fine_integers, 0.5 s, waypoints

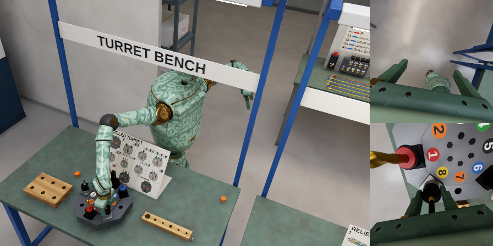R 116 -726 142, -1 0 -100, -30 95 0, 42. L 338 367 330, 31 11 -94, 30 -95 -1, 110. Base. Camera 930 -1331 1511, -42 66 -63, 81 59 7
11619,-72570,14161,4701,-30978,36,4150,33766,36660,33038,-30036,-4563,-5051,11000,0,0,0

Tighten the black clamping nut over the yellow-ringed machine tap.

11670,-72488,14218,1496,-31310,53,3142,33818,36756,32987,-30050,-4567,-5034,11000,3,2,-1
